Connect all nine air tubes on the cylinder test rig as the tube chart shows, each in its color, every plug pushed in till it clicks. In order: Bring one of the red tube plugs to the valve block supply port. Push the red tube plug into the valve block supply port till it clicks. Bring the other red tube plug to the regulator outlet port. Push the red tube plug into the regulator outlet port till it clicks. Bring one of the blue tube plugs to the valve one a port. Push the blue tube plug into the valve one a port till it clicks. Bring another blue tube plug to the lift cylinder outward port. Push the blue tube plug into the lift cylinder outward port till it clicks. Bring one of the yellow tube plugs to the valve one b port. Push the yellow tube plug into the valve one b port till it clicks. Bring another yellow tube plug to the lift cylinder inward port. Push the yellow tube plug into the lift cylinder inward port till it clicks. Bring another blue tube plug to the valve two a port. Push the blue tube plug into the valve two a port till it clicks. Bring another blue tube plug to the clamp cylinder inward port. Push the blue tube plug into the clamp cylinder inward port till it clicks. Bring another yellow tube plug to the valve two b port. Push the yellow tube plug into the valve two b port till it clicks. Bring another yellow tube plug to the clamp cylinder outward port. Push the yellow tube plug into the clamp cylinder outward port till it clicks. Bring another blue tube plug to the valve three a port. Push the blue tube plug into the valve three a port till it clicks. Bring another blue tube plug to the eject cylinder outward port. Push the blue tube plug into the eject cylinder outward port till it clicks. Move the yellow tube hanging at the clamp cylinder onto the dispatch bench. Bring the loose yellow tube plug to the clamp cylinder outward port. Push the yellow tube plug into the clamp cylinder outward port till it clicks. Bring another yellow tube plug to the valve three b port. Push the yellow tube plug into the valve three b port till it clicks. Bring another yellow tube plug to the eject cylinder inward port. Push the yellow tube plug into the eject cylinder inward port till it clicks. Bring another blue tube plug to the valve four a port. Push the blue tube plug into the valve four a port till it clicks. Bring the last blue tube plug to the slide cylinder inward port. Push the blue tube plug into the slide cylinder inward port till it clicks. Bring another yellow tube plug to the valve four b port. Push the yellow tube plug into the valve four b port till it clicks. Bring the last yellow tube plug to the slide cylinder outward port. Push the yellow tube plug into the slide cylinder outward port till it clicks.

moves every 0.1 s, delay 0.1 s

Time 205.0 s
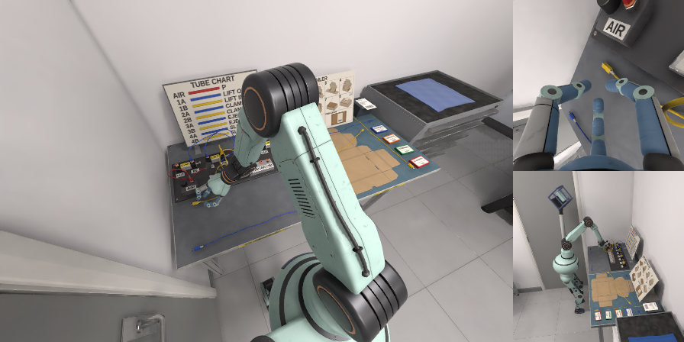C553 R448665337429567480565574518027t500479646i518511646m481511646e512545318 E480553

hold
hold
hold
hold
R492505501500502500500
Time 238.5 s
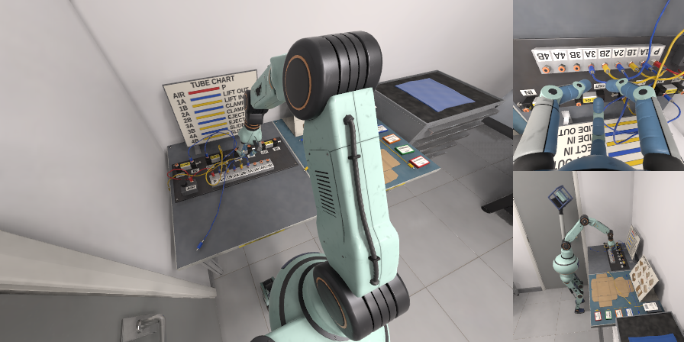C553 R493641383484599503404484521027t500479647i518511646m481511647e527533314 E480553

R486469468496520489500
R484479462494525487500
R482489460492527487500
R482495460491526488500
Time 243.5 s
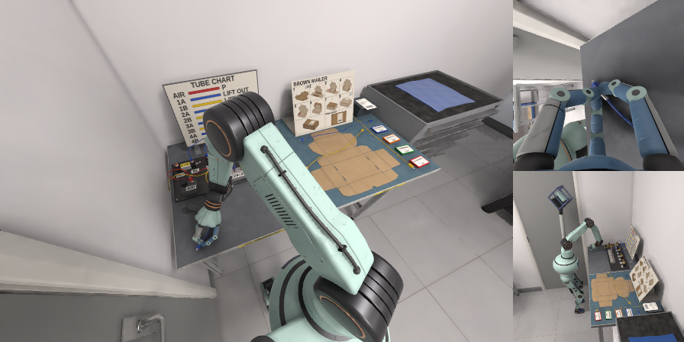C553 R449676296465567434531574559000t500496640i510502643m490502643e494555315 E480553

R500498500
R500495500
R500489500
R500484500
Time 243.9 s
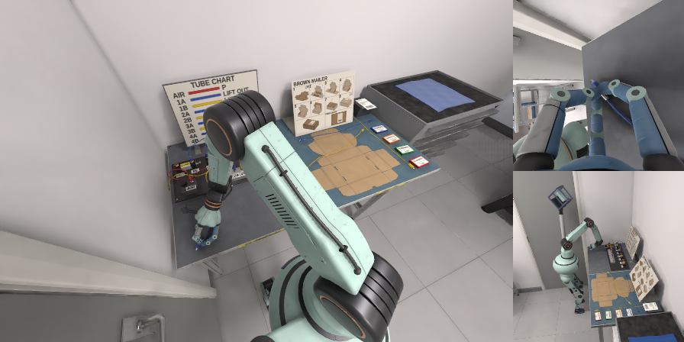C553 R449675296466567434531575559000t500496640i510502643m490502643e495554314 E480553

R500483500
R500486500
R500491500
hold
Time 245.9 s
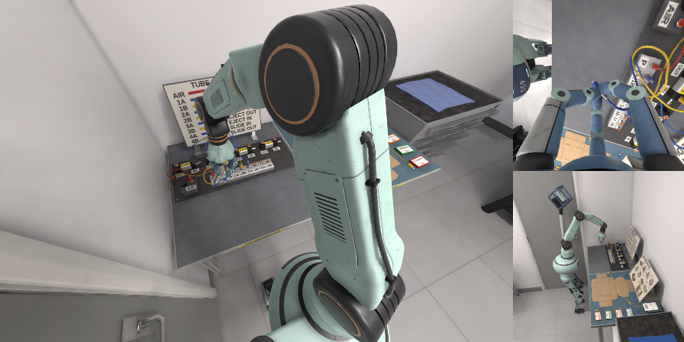C553 R475632346500599486491514599000t500496640i510502643m490502643e519525297 E480553

R529496554521483504500
R529498553521483506500
R530501554521483507500
R529504554520483507500
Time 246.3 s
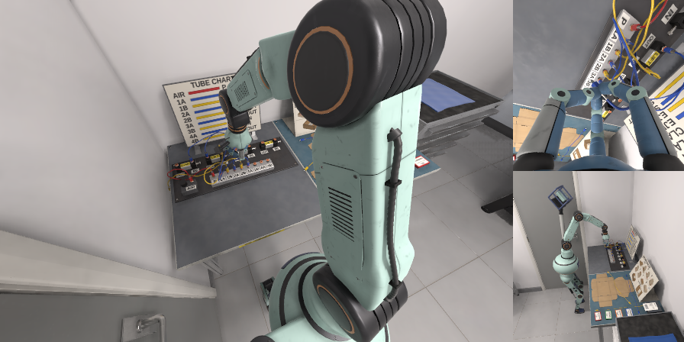C553 R488631370493599515467484593000t500496640i510502643m490502643e526522297 E480553

R527506550518484508500
R526507547516485509500
R525509543515487509500
R524511541514488509500
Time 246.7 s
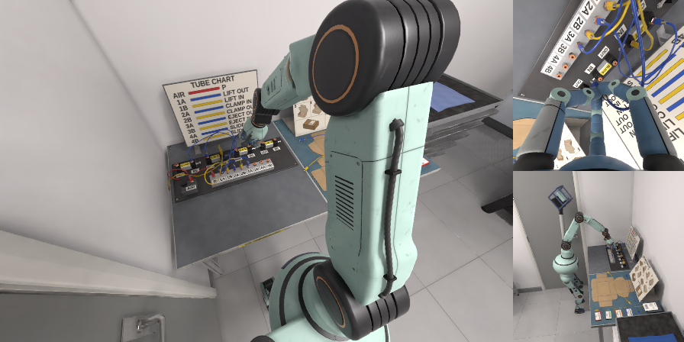C553 R499633391476591535451458576000t500496639i510502643m490502643e533523302 E480553

R523513539513489509500
R522516540512488510500
R522520542513487511500
R521524541512489510500
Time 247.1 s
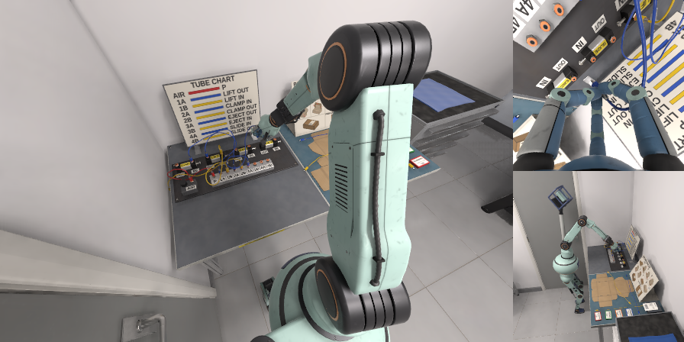C553 R508638408457579544446439558000t500497639i510502643m490502643e540530314 E480553

R519529535508493507500
R513530525504497504500
R507526513502499502500
R503518505
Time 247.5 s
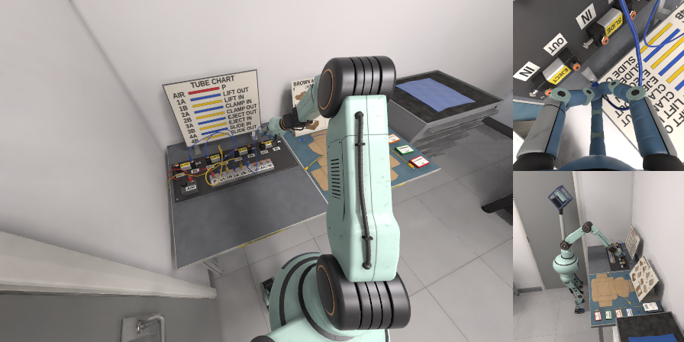C553 R515650421446570546447429546000t500497639i510502643m490502643e546545328 E480553

R501509502
hold
R500502500
hold
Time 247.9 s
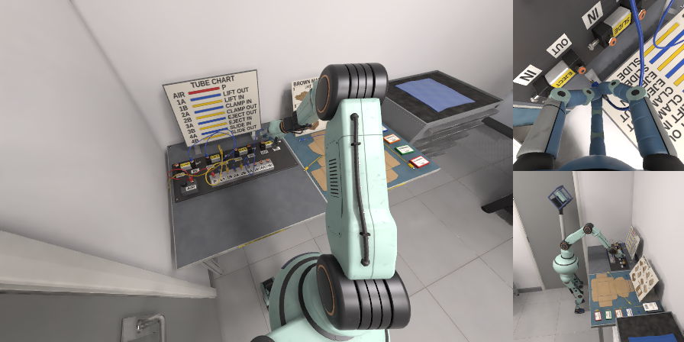C553 R515653422446570547447428546000t500497639i510502643m490502643e547548331 E480553

hold
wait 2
R500501500
R500506499
R500511499
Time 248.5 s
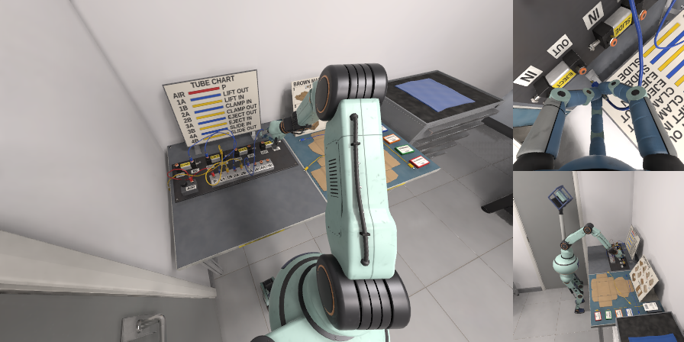C553 R515654422446570547447428546000t500497639i510502643m490502643e547549332 E480553

R500511499501500499500
R500509500
R500508500500500500500
R500508500
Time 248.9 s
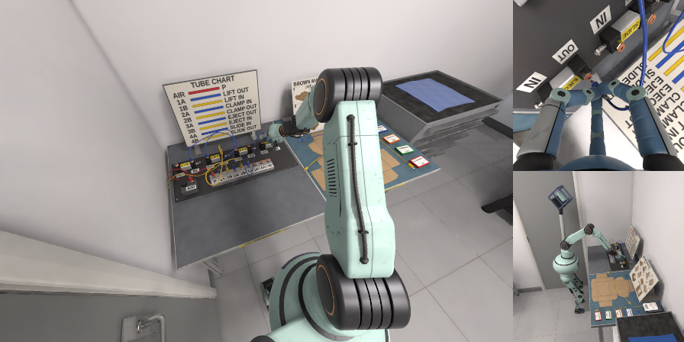C553 R515658422446570547447429545000t500497639i510502643m490502643e547551333 E480553

R500507500
R500507500
hold
hold
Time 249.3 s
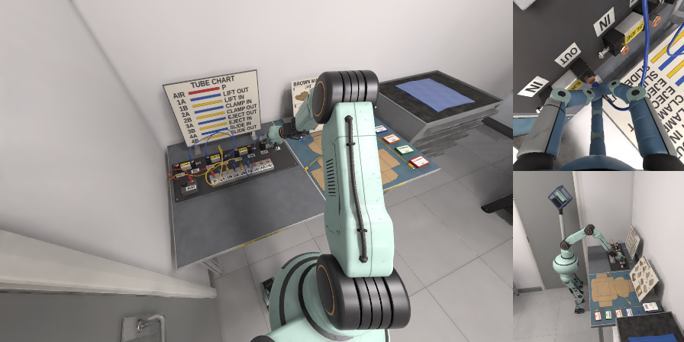C553 R515660422446570547447428545000t500497639i510503643m490503643e547553335 E480553

R500504500
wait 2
R500502500t500513491i471487475m529486475
R500500500498500499500t500501499i484494489m516494489
R499500501495500495500t500487506i501504501m498504501
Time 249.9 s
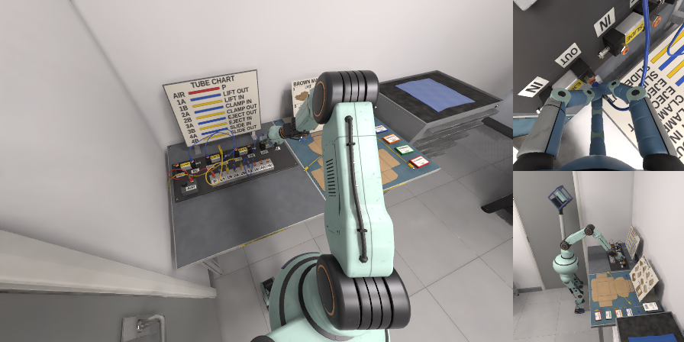C553 R515660422446570547447428545000t500497639i510502643m490503643e547553334 E480553

R498499501491500490500t500482507i508508503m491508503
R497498502490500487500i509510504m490510504
R496497503490500486500i509507503m491507503
R496498503489500487500i503502501m497502501
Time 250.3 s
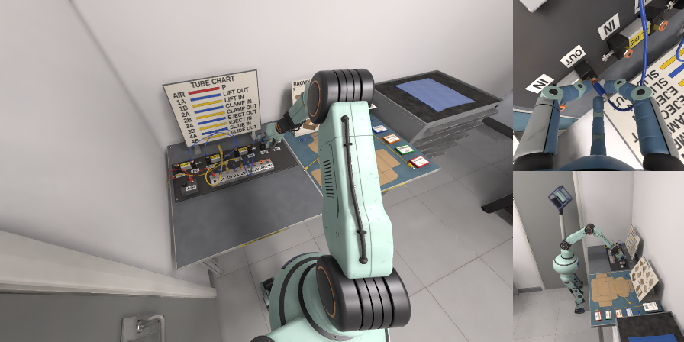C553 R515660422457582537438443553025t500480646i517510646m482510646e544552334 E480553

R497498503489500487500
R497499503489500487500m501499500
R497499502490501487500
R498499502490501487500
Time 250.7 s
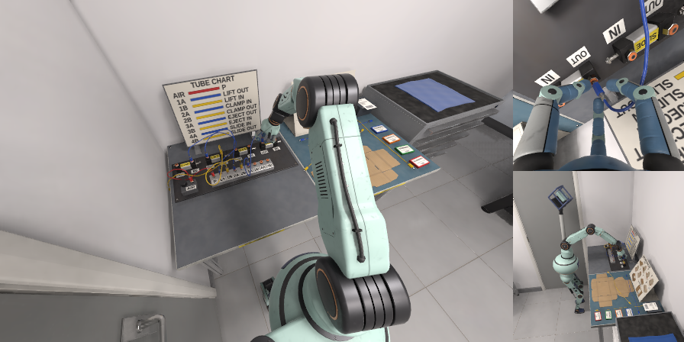C553 R514660423473594523429465561028t500479647i519511647m481511647e539555335 E480553

R499499502491500488500
R499500501494500492500
hold
R500500500499500499500
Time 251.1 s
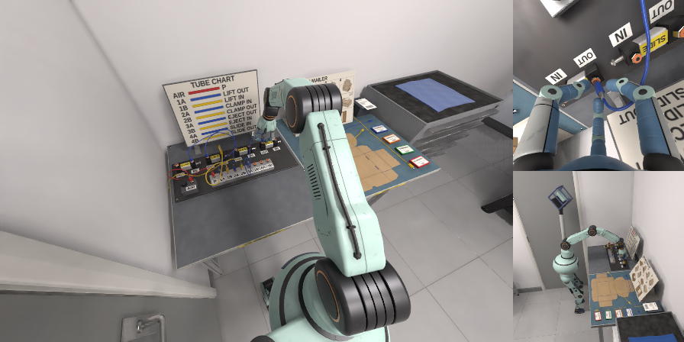C553 R514659423487598512426482564028t500479647i519511647m481511647e534561338 E480553

hold
hold
hold
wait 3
R498500500t500505500i495497500m505497500
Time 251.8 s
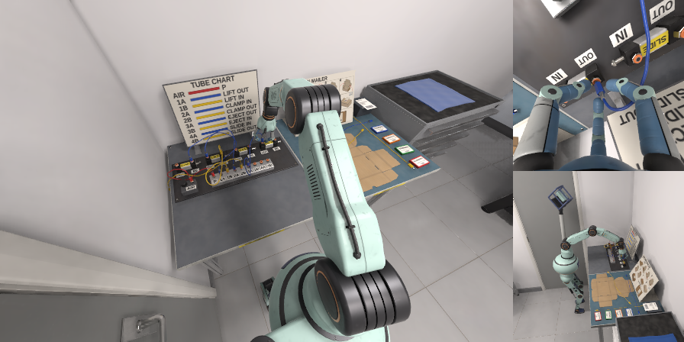C553 R514659423487598511425483564028t500479647i519511647m481511647e534562338 E480553

R497501501
Rt500505500i495497500m505497500
R500500500t500505500i495497500m505497500
Rt500505500i495497500m505497500
